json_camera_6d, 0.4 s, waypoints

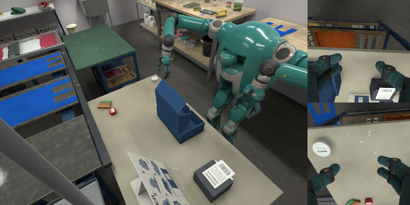R 58 -199 1212, -16 80 57, 47 57 -67, 67, tips 0 -43 145, 12 41 147, -12 42 147. L 442 44 841, -14 79 59, 48 58 -66, 60, tips 0 39 145, 12 -38 147, -12 -38 146. Base. Camera 817, -9 -72 -69
{"right": {"position": [0.058, -0.199, 1.212], "rotation": [0.866, -0.167, 0.471, 0.474, 0.570, -0.671], "gripper": 0.067, "thumb": [0.000, -0.043, 0.145], "index": [0.012, 0.041, 0.147], "middle": [-0.012, 0.042, 0.147]}, "left": {"position": [0.442, 0.044, 0.841], "rotation": [0.863, -0.190, 0.468, 0.484, 0.577, -0.658], "gripper": 0.060, "thumb": [0.000, 0.039, 0.145], "index": [0.012, -0.038, 0.147], "middle": [-0.012, -0.038, 0.146]}, "base": [0.000, 0.000, 0.000]}

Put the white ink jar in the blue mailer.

{"right": {"position": [0.023, -0.264, 1.292], "rotation": [0.869, -0.201, 0.452, 0.479, 0.571, -0.667], "gripper": 0.068, "thumb": [0.000, -0.043, 0.145], "index": [0.012, 0.042, 0.146], "middle": [-0.012, 0.042, 0.147]}, "left": {"position": [0.442, 0.044, 0.841], "rotation": [0.863, -0.190, 0.469, 0.484, 0.576, -0.659], "gripper": 0.061, "thumb": [0.000, 0.039, 0.145], "index": [0.012, -0.038, 0.147], "middle": [-0.012, -0.038, 0.146]}, "base": [0.000, 0.000, 0.000]}
